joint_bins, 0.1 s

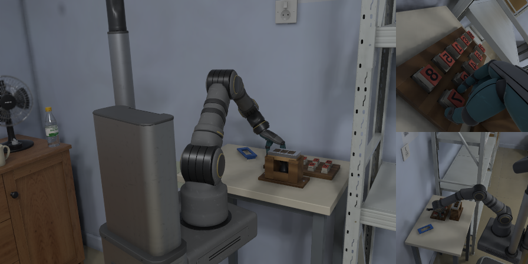R joints -22 38 -1 84 -38 70 117, 531 71 34, 0 0 -100, 20 -98 0, 18, tips 12 18 104, 13 60 105, 5 36 62. Torso joints 533. Base. Camera -632 -666 545, 69 67 -28, 69 -72 -4

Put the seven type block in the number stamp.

128 128 128 128 128 128 128 52 128 130 128 128 127 128 128 128 128 128 128 128 128
